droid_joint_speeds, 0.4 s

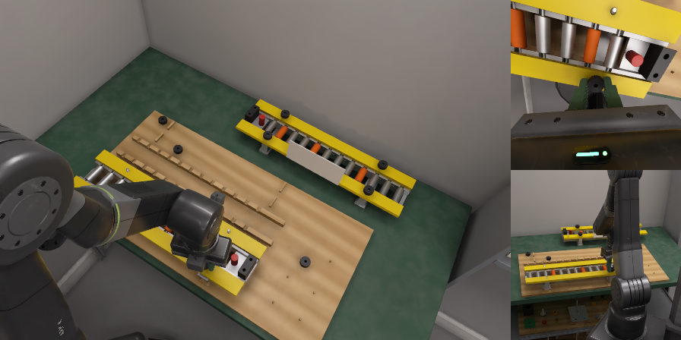R joints 44 28 115 0 38 167, 257 -282 89, 0 0 -100, -50 -86 0, 24. Torso joints 445. Base. Camera -32 -258 905, 51 -21 -84, -28 -96 6

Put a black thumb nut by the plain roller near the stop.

[0.00, 0.00, 0.00, 0.00, 0.00, -0.01, 0.64, 0.000, 0.000, 0.000, 0.000]
